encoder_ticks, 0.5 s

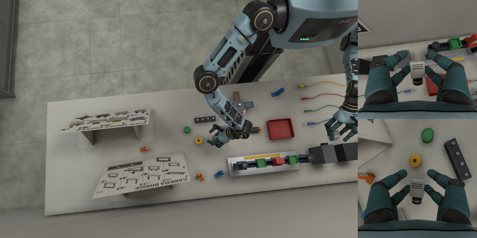R joints 42 46 -88 85 37 -80 -100, 388 -356 89, -2 -49 -87, -91 36 -19, 38, tips 19 -27 131, 19 27 131, -19 21 131, -19 -20 131. L joints -9 16 -20 130 -2 -72 109, 464 148 297, 70 -10 -71, -15 -99 0, 38, tips 18 27 131, 19 -27 131, -19 -21 131, -19 20 130. Torso joints 930. Base. Camera 564 -563 1315, -23 3 -97, 10 99 1
2524,2576,1051,3016,2471,1132,910,38,19,-27,131,19,27,131,-19,21,131,-19,-20,131,1941,2229,1819,3528,2027,1224,3284,38,18,27,131,19,-27,131,-19,-21,131,-19,20,130,930,0,0,2048

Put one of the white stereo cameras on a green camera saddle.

2534,2577,1037,3018,2478,1136,916,38,18,-27,131,19,27,132,-19,4,125,-19,-4,125,2214,2077,1635,3256,2045,1059,3469,39,18,27,131,19,-27,131,-19,-4,125,-19,4,125,930,0,0,2048
